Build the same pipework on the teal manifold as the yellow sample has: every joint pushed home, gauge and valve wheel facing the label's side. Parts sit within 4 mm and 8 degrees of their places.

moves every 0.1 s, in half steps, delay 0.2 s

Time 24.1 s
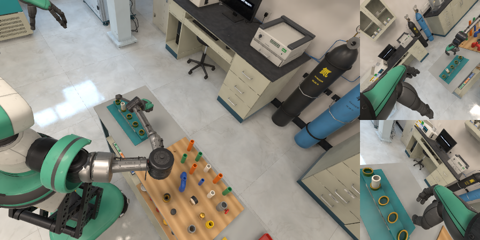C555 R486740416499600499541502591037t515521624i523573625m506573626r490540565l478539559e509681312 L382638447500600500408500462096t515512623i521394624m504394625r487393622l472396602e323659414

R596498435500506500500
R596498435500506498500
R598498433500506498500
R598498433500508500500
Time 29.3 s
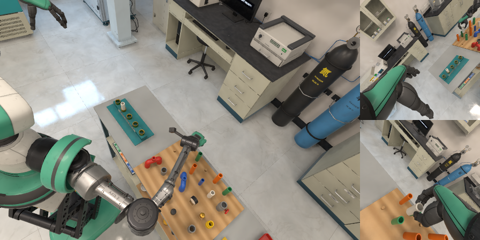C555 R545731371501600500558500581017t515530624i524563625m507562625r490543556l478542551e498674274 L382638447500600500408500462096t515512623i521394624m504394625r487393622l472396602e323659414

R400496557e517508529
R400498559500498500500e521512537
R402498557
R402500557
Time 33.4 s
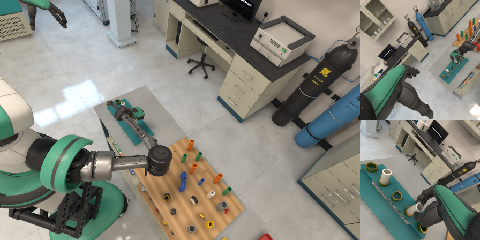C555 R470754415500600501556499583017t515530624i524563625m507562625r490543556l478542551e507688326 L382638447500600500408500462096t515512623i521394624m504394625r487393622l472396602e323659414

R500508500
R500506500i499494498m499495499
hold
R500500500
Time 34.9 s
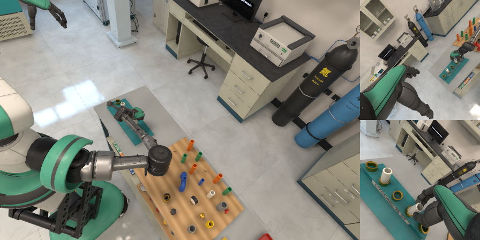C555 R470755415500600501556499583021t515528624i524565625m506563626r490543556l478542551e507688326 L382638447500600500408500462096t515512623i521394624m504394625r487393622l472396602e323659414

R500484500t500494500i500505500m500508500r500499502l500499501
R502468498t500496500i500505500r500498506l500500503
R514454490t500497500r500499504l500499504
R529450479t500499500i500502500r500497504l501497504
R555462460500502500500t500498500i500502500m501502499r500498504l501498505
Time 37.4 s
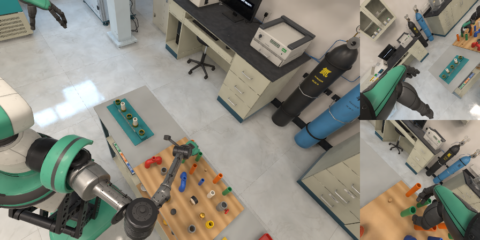C555 R545747363499600500565501576036t515521624i524572625m506573625r490540566l478539559e496670272 L382638447500600500408500462096t515512623i521394624m504394625r487393622l472396602e323659414

R498500500
hold
R498504500
R498514500500502500500
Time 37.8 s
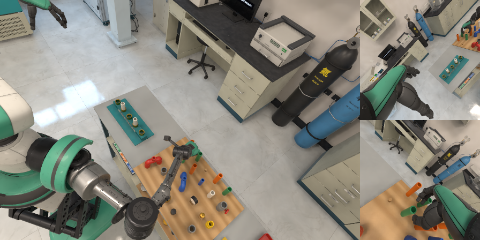C555 R545747363499600500565501576036t515521624i524572625m506573625r490540566l478539559e496670272 L382638447500600500408500462096t515512623i521394624m504394625r487393622l472396602e323659414

R498526500t500505500i500496500m500495500
R498534500500502498500
R500534500i500496500m500495500
R500528500t500504500i500496500m500495500
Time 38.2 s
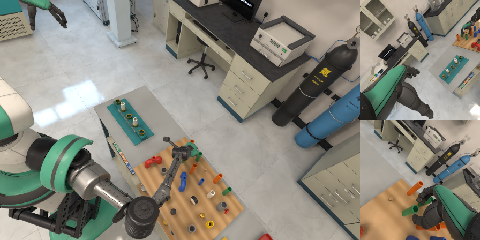C555 R545751363500600500566500575030t515525624i524569625m506569625r490540566l478539559e497671273 L382638447500600500408500462096t515512623i521394624m504394625r487393622l472396602e323659414

R500518500i500496500m500495500
R500510500t500504500i500496500m500495500
R500504500t500504500i500496500m500495500
Rt500499500i500496500m500497500
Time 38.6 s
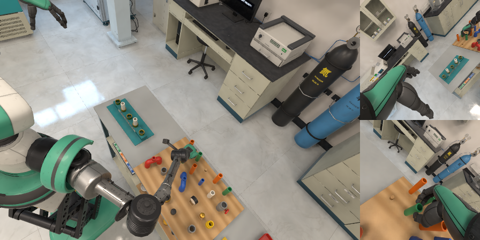C555 R545756363500600500566500575020t515529624i524564625m506563626r490540566l478539559e498671274 L382638447500600500408500462096t515512623i521394624m504394625r487393622l472396602e323659414

Rt500501500i499500500m500499499
Rt500506498i499499499m500498498r500500499
Rt501512497i499498499m500496498r500500497l501501498
R500498500t501513496i500495498m500495498
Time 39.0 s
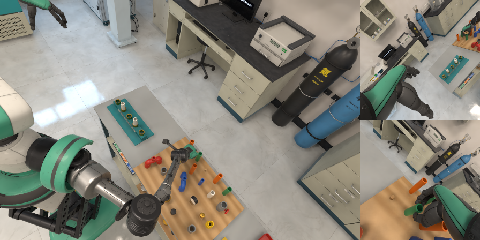C555 R545756363500600500566500575019t515528624i523564625m506562625r490540566l478539559e498671275 L382638447500600500408500462096t515512623i521394624m504394625r487393622l472396602e323659414

R498484500t501511497m500494498r500500497l501501497
R498468502r500500497
R496448504i499495499l500500498
R490432512r500500497l500500498e490498484
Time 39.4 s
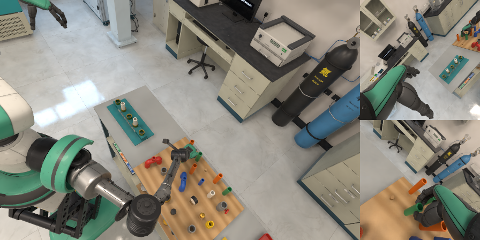C555 R545753363500600500567500575017t516530624i524563625m506562625r490540562l479540556e497671274 L383638447500600500408500462096t515512623i521394624m504394625r487393622l472396602e323659414

R477422527
R461422547r500501497l500501498
R446436564
R434454576r500501497l500501498
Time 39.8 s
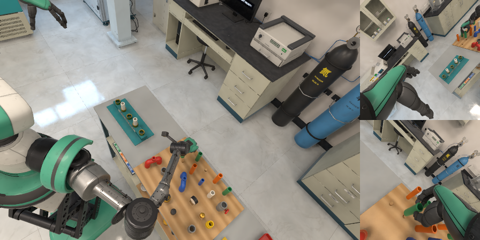C555 R541739368500600500567500575017t516530624i524563625m506562625r490541559l479540554e496670272 L382638447500600500408500462096t515512623i521394624m504394625r487393622l472396602e323659414

R427470582
R423478582
R418482579t500510498r499501499l500501499
R416484577
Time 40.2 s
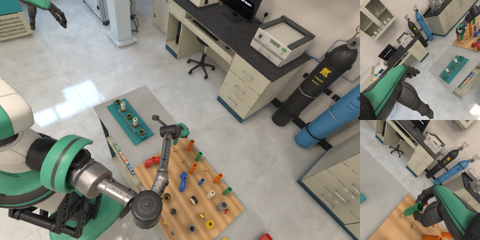C555 R526731384500600500567500575017t516530624i524563625m506562625r490541557l478541552e502672281 L382638447500600500408500462096t515512623i521394624m504394625r487393622l472396602e323659414

R414484575
R412484573
R408486569
R408486567
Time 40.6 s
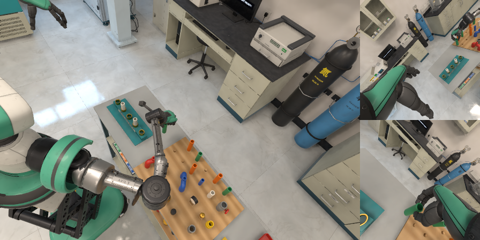C555 R509728400500600500567500575017t515530624i524563625m506562625r490542556l478542551e507677296 L382638447500600500408500462096t515512623i521394624m504394625r487393622l472396602e323659414

R406488563
R404490561e503514596
R402492559
R402492557500498500500
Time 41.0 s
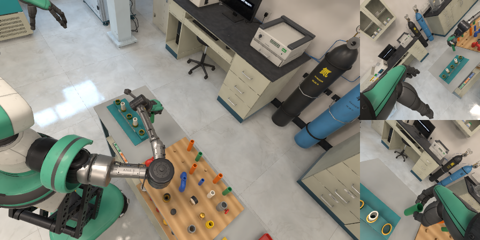C555 R490726413500600500567500575017t515530624i524563625m506562625r490542556l478542551e509681316 L382638447500600500408500462096t515512623i521394624m504394625r487393622l472396602e323659414

R398504551
R401514547
R413532541
R429548532e472520565
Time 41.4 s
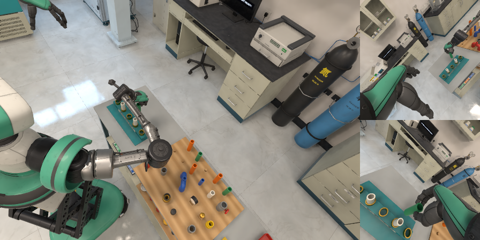C555 R470726423500600499566500575017t515530624i524563625m506562625r490542556l478542551e505685336 L382638447500600500408500462096t515512623i521394624m504394625r487393622l472396602e323659414

R451558520e479520541
R472558511e487522520
R488546504e492518508
R496532500e498512500
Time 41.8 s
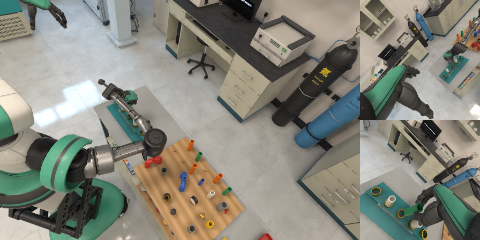C555 R459737428500600499566500575017t515530624i524563625m506562625r490542556l478542551e501689346 L382638447500600500408500462096t515512623i521394624m504394625r487393622l472396602e323659414

R498516500e500504500
hold
R500498500
hold
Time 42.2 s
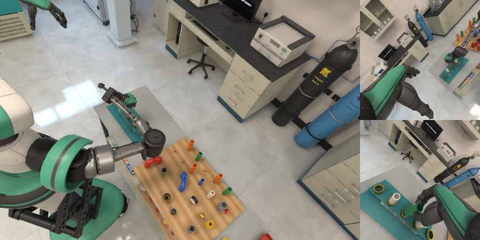C555 R458742429500600500566500575017t515530624i524563625m506562625r490542556l478542551e500690346 L382638447500600500408500462096t515512623i521394624m504394625r487393622l472396602e323659414

Rt499511497r500501500
R502502500
R502506500
R502508498502500502500
R502508498
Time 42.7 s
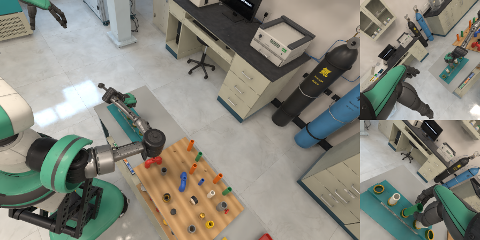C555 R459742429500600500566500575017t515530624i524563625m506562625r490543556l478542551e500691346 L382638447500600500408500462096t515512623i521394624m504394625r487393622l472396602e323659414

R502508498
R502510500
R502512500
R500512500
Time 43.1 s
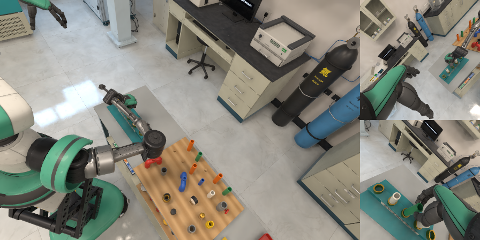C555 R459744428499600501566500575017t514530624i524563625m506562625r490543556l478542551e501691345 L382638447500600500408500462096t515512623i521394624m504394625r487393622l472396602e323659414

R500512500
R500510500
R500510500
R498510500
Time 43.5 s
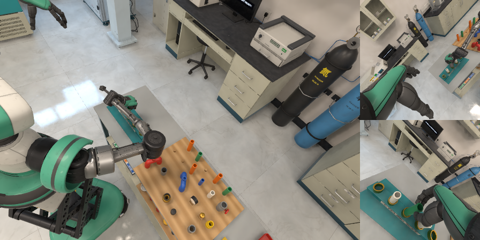C555 R459747428499600500566500575017t514530624i524563625m506562625r490543556l478542551e500692345 L382638447500600500408500462096t515512623i521394624m504394625r487393622l472396602e323659414

R498510500t501511497m500495498
R500510500
R500510500
R500512498
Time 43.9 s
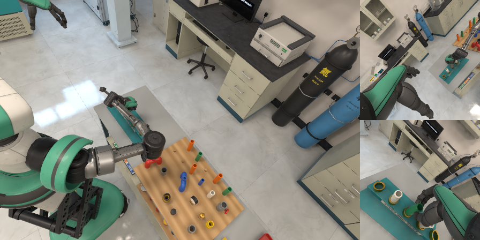C555 R459749429499600501566500575017t515530624i524563625m506562625r490543556l478542551e500693345 L382638447500600500408500462096t515512623i521394624m504394625r487393622l472396602e323659414

R500508498
R500506498
R500500500
hold
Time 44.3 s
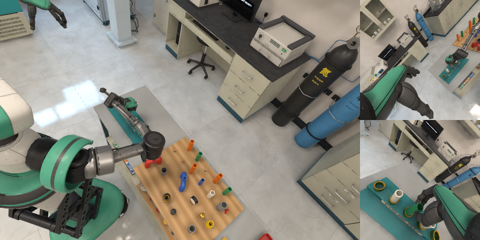C555 R459750429499600501566500575017t515530624i524563625m506562625r490543556l478542551e500694345 L382638447500600500408500462096t515512623i521394624m504394625r487393622l472396602e323659414

hold
hold
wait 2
R500500498t501506498i499497499m500497499
R500498498t500501500i500499500m500499500
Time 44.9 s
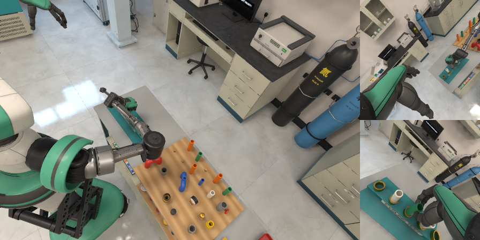C555 R459750429499600501566500575017t515530624i524563625m506562625r490543556l478542551e500694345 L382638447500600500408500462096t515512623i521394624m504394625r487393622l472396602e323659414

Rt500499500i500501500m500501500
Rt500499500i500502500m500502500
Rt500499500i500503500m500502500
R500496500t500498500i500503500m500503500
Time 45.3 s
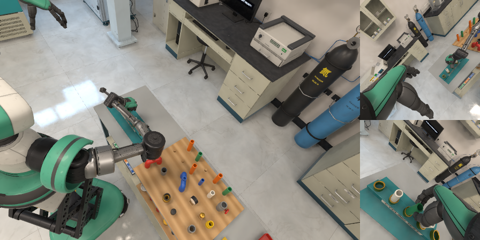C555 R459749428499600501566500575020t515529624i524564625m506563625r490543556l478542551e500694345 L382638447500600500408500462096t515512623i521394624m504394625r487393622l472396602e323659414

R500484500t500494500i500506500m500507500r500499502l500499502
R502468500i500504500r500497504
R506448498500502500500i500503500r500498506l501498505
R516434492500506500500r500499504l500499503
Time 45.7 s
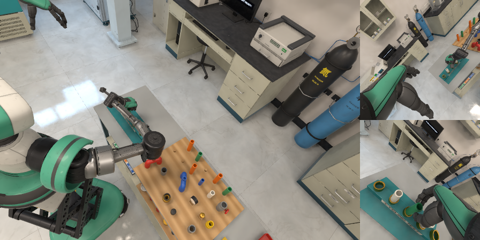C555 R459747428499600501566500575029t515525624i524569625m506569625r490542557l478542552e500693345 L382638447500600500408500462096t515512623i521394624m504394625r487393622l472396602e323659414

R541430479500516500500t500494500i500506500m500506500l501498505
R565442464498524500500t500494500i500506500m500506500r500500502
R581462453498532500500l501499503
R582482447500536500500r500500502e522480443
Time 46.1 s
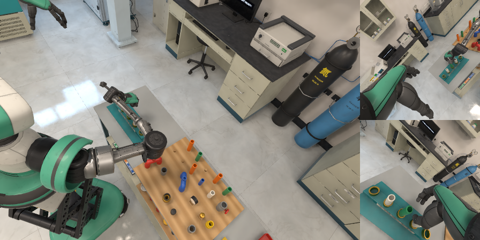C555 R465735426499600501571500570039t515520624i524574625m506574625r490540562l478539557e503688340 L382638447500600500408500462096t515512623i521394624m504394625r487393622l472396602e323659414

R578498446500538500500r500500502
R572502446498540500500r500500502
R564508446498540498500
R560510446498538498500
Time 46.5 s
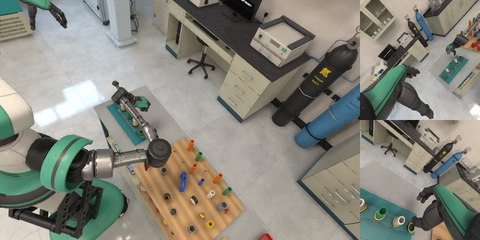C555 R481732415499600501586500550045t515517624i524577625m506577625r490540565l479539559e507685329 L383638447500600500408500462096t515512623i521394624m504394625r487393622l472396602e323659414

R556512446498538498500
R552510444500538500500
R548512442500538500500
R546512441498540500500
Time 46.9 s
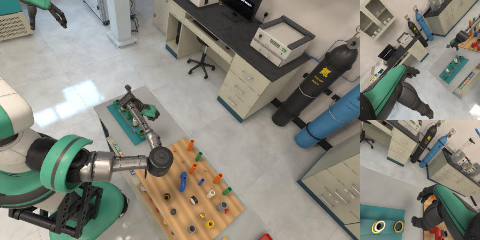C555 R493734404500600500597500525045t515517624i524577625m506577625r490540566l479539559e509684321 L382638447500600500408500462096t515512623i521394624m504394625r487393622l472396602e323659414

R542514441498540500500
R540514439498538500500
R538516437500538500500
R536516435500538500500
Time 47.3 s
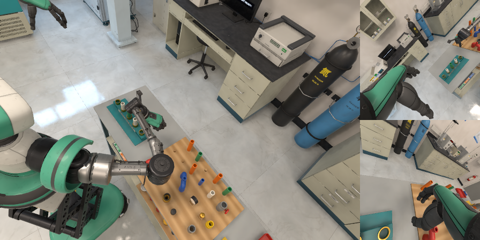C555 R502736392500600500600500498045t515517624i524577625m506577625r490540566l479539559e509683313 L382638447500600500408500462096t515512623i521394624m504394625r487393622l472396602e323659414

R532516431498538500500
R530516429498538500500
R528518425498540500500
R528520419498540500500
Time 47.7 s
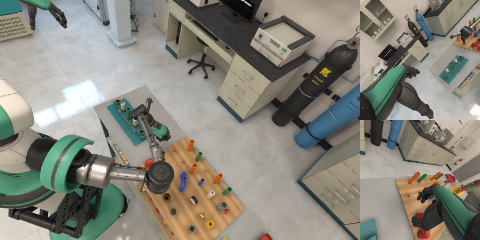C555 R509740379500600500596500471045t515517624i524577625m506577625r490540566l479539559e509680304 L382638447500600500408500462096t515512623i521394624m504394625r487393622l472396602e323659414

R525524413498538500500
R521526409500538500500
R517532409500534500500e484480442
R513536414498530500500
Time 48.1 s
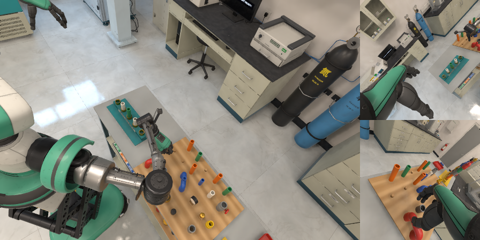C555 R515744362500600499584499446045t515517624i524577625m506577625r490540566l479539559e506676293 L382638447500600500408500462096t515512623i521394624m504394625r487393622l472396602e323659414

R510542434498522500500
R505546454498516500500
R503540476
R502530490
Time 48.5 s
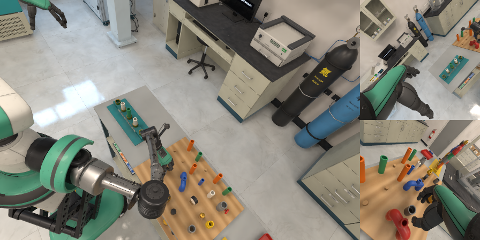C555 R517752346500600499572499431045t515517624i524577625m506577625r490540566l479539559e504673286 L382638447500600500408500462096t515512623i521394624m504394625r487393622l472396602e323659414

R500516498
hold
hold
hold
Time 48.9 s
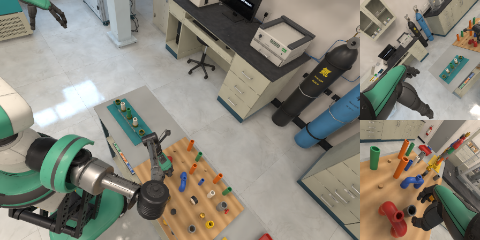C555 R517757344500600499571499429045t515517624i524577625m506577625r490540566l479539559e504674286 L382638447500600500408500462096t515512623i521394624m504394625r487393622l472396602e323659414

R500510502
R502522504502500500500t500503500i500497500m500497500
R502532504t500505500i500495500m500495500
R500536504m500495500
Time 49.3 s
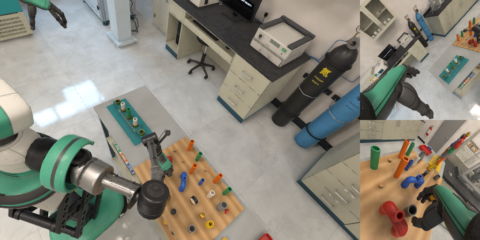C555 R517759344500600499571499429044t515517624i524576625m506576625r490540566l479539559e505674287 L382638447500600500408500462096t515512623i521394624m504394625r487393622l472396602e323659414

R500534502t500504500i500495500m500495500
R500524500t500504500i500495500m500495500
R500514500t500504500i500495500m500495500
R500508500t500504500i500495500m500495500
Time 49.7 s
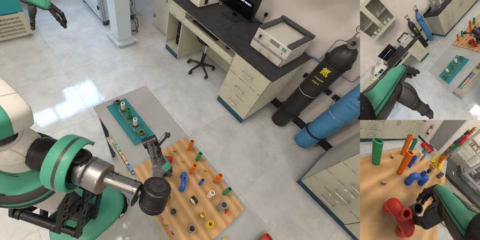C555 R518766345500600499571499429032t515522624i524570625m506570625r490540566l479539559e506676290 L382638447500600500408500462096t515512623i521394624m504394625r487393622l472396602e323659414

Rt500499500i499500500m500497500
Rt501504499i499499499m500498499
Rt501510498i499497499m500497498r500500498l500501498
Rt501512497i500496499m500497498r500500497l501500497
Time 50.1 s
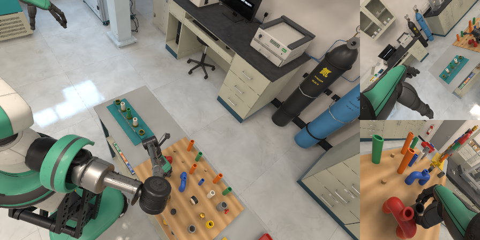C555 R518767345500600499571499429029t515523624i523568625m506567626r490540566l479539559e506676291 L382638447500600500408500462096t515512623i521394624m504394625r487393622l472396602e323659414

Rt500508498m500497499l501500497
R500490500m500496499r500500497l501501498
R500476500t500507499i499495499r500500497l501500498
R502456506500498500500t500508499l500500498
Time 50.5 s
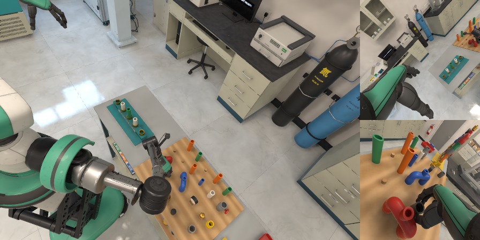C555 R518767345500600499571499429028t515525624i524568625m506567625r490540562l479540556e506676291 L382638447500600500408500462096t515512623i521394624m504394625r487393622l472396602e323659414

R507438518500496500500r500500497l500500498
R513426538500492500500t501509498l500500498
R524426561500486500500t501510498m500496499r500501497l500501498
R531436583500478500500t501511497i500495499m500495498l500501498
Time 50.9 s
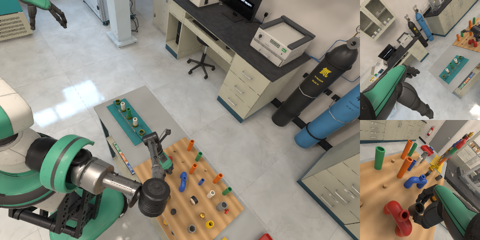C555 R519755348500600500573500431027t515525624i524567625m506567625r490540559l479540554e505674288 L382638447500600500408500462096t515512623i521394624m504394625r487393622l472396602e323659414

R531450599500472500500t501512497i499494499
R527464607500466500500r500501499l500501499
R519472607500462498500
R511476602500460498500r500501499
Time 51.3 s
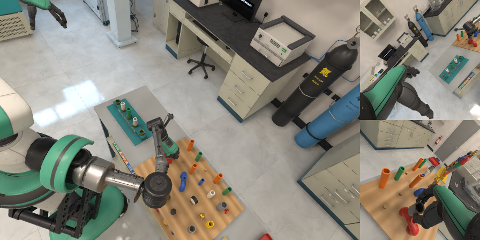C555 R525745367500600499584500446027t515525624i524568625m506567625r490541557l478541552e508678298 L383638447500600500408500462096t515512623i521394624m504394625r487393622l472396602e323659414

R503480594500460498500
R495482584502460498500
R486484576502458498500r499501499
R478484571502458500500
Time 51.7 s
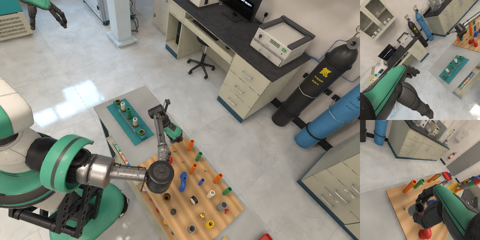C555 R526741387500600499596499471027t515525624i523568625m506567625r490542556l478542551e509682310 L382638447500600500408500462096t515512623i521394624m504394625r487393622l472396602e323659414

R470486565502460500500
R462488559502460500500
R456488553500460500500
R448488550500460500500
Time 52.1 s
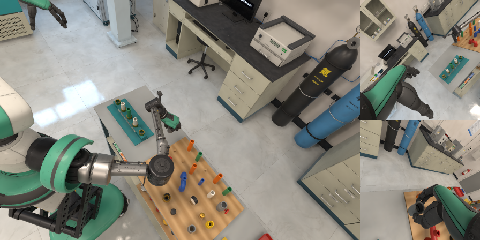C555 R521738400500600499600500499027t515525624i523568625m506567625r490543556l478542551e509684316 L382638447500600500408500462096t515512623i521394624m504394625r487393622l472396602e323659414

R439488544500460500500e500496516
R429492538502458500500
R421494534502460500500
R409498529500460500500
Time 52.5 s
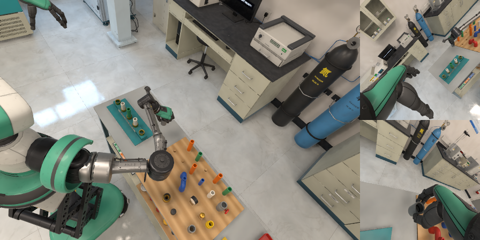C555 R509736410500600500596500528027t515525624i523568625m506567625r490543556l478542551e509684320 L382638447500600500408500462096t515512623i521394624m504394625r487393622l472396602e323659414

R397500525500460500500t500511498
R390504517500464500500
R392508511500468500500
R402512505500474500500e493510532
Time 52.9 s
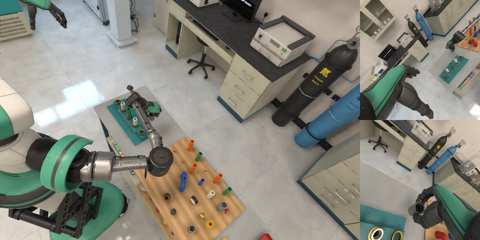C555 R489736415501600500585499553027t515525624i523567625m506567625r490543556l478542551e508686326 L382638447500600500408500462096t515512623i521394624m504394625r487393622l472396602e323659414

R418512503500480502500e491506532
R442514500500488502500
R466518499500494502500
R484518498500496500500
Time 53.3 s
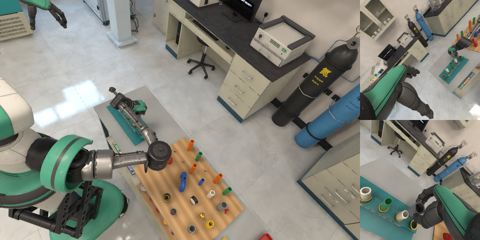C555 R472738416501600500576500565027t514525624i523567625m506567625r490543556l478542551e506688332 L382638447500600500408500462096t515512623i521394624m504394625r487393622l472396602e323659414

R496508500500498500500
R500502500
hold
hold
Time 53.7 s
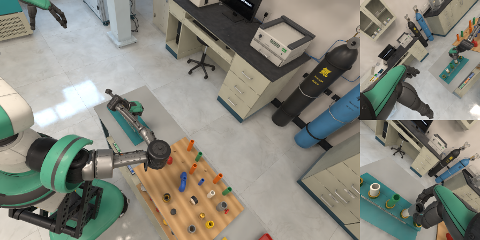C555 R470741416500600500575500566027t514525624i523567625m506567625r490543556l478542551e506689333 L382638447500600500408500462096t515512623i521394624m504394625r487393622l472396602e323659414

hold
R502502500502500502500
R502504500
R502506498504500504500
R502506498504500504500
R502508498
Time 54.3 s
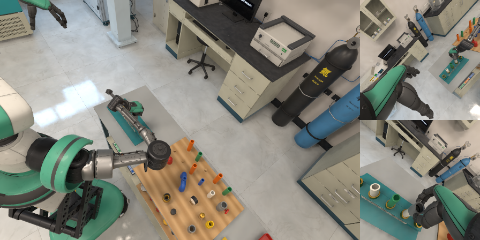C555 R470742416499600501575500566027t514525624i523567625m506567625r490543556l478542551e506689332 L382638447500600500408500462096t515512623i521394624m504394625r487393622l472396602e323659414

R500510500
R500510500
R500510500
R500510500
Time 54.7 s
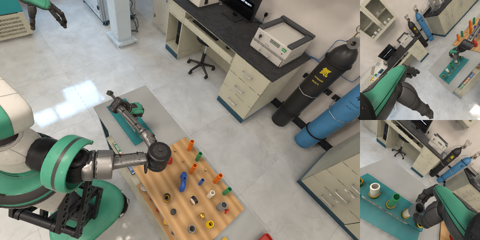C555 R470743415498600502575500566027t514525624i523567625m506567625r490543556l478542551e506689331 L382638447500600500408500462096t515512623i521394624m504394625r487393622l472396602e323659414

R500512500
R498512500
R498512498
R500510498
